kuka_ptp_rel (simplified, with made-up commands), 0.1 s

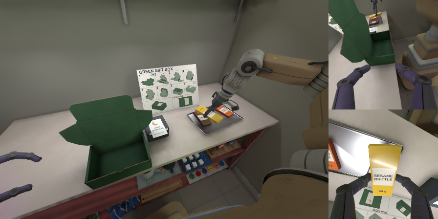R joints 120 72 -115 102 -75 4 16, 406 -470 906, 25 5 -97, -24 97 -1, 50, tips 0 -34 146, 0 34 146. L joints 80 68 -70 97 -65 43 121, 386 258 975, 2 -82 -56, -98 10 -17, 60, tips 0 39 147, 0 -38 146. Torso joints 442. Base. Head -26 40. Camera 103 -38 1321, 69 -34 -64, -44 -90 0

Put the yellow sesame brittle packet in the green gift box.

R: PTP_REL {A1 0.03, A2 -1.51, A3 0.26, A4 3.46, A5 0.73, A6 0.02, A7 1.74}
R: GRIP(36.0)
L: PTP_REL {A1 0.07, A2 0.02, A3 0.04, A4 0.03, A5 -0.05, A6 0.03, A7 0.05}
L: GRIP(60.7)
